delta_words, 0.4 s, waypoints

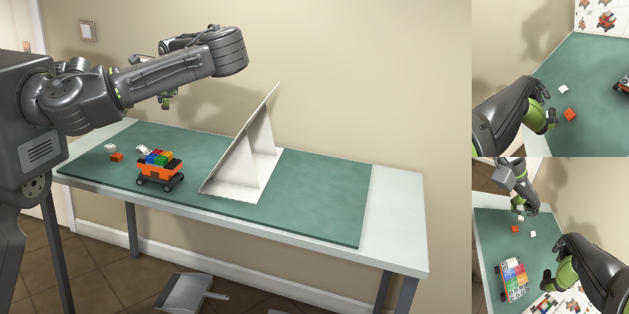R -209 435 1177, 0 100 -1, -35 1 94, 25, tips 17 19 107, 16 75 107, 7 43 74, -10 40 66, -22 39 59. L -391 532 1281, 0 100 0, -56 0 -83, 11, tips 17 -29 106, 18 -66 108, 7 -43 74, -9 -40 66, -21 -39 60. Base. Camera 693, 2 45 89, 100 -4 0

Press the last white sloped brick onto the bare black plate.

R left 61 down 105 away 95 cw 22 close 1t500501500i500500500m500500499r500500500l500500500 L left 86 up 17 away 85 cw 8 open 1t500500500i500500499m500500500r500500500l500500501 B500500500
